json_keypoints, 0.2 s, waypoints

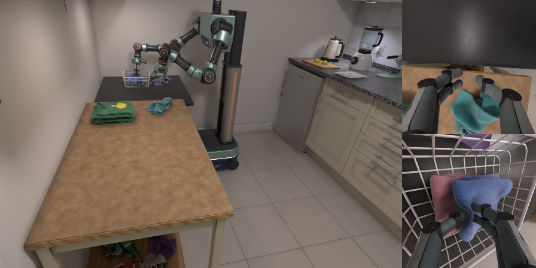R 650 -264 24, 13 45 -89, 4 89 46, 4, tips 0 -10 144, 12 11 146, -12 11 146. L 511 260 119, 20 -24 -95, -98 1 -21, 22, tips 0 20 146, 12 -19 147, -12 -19 147. Base. Camera 633 1822 632, -24 -83 -50, -97 24 5
{"right": {"points": [635.0, -318.0, 130.2, 649.4, -274.9, 18.5, 650.5, -253.6, 29.4], "thumb": [0.0, -10.2, 144.0], "index": [11.5, 10.7, 146.3], "middle": [-11.5, 11.0, 145.9]}, "left": {"points": [487.2, 288.6, 233.1, 490.9, 260.2, 114.7, 531.8, 259.9, 123.4], "thumb": [0.0, 20.0, 145.6], "index": [11.5, -19.3, 146.7], "middle": [-11.5, -18.5, 146.6]}, "base": [0.0, 0.0, 0.000]}

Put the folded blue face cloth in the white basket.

{"right": {"points": [634.5, -325.0, 124.1, 649.0, -285.6, 11.2, 649.9, -267.0, 19.7], "thumb": [0.0, 13.5, 130.3], "index": [11.5, -10.4, 136.0], "middle": [-11.5, -9.1, 135.9]}, "left": {"points": [487.2, 288.8, 233.1, 490.8, 260.3, 114.7, 531.8, 260.0, 123.4], "thumb": [0.0, 20.3, 145.6], "index": [11.5, -19.2, 146.8], "middle": [-11.5, -19.2, 147.1]}, "base": [-0.2, 0.1, 0.000]}
